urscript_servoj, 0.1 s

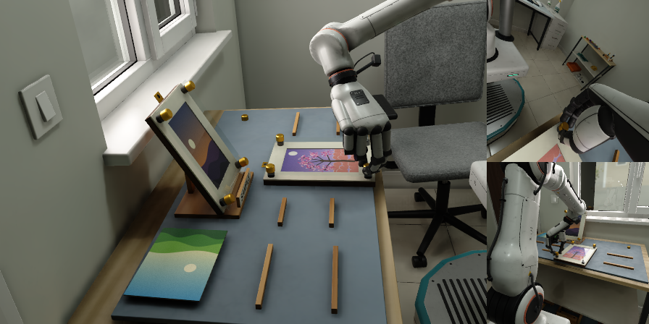R joints 3 12 103 1 100 -157, 492 88 70, 1 -1 -100, -41 91 -2, 14, tips 21 48 177, 34 84 178, 9 83 178, -14 57 92, -30 56 83. Torso joints 327. Base. Camera 647 1109 632, 12 -88 -47, -99 -8 -10
servoj([0.0436, 0.2164, 1.7959, 0.0193, 1.7538, -2.7399])
rq_move(228)
set_thumb([0.021, 0.048, 0.177])
set_index([0.034, 0.084, 0.178])
set_middle([0.009, 0.083, 0.178])
set_ring([-0.014, 0.057, 0.092])
set_little([-0.030, 0.056, 0.083])
set_torso([0.327])
set_base([0.000, 0.000, 0.0000])

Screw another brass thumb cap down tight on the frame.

servoj([0.0739, 0.1488, 1.8835, 0.1460, 1.6025, -2.5367])
rq_move(254)
set_thumb([0.022, 0.057, 0.174])
set_index([0.033, 0.079, 0.176])
set_middle([0.009, 0.078, 0.176])
set_ring([-0.014, 0.057, 0.088])
set_little([-0.029, 0.057, 0.079])
set_base([0.000, 0.000, -0.0001])
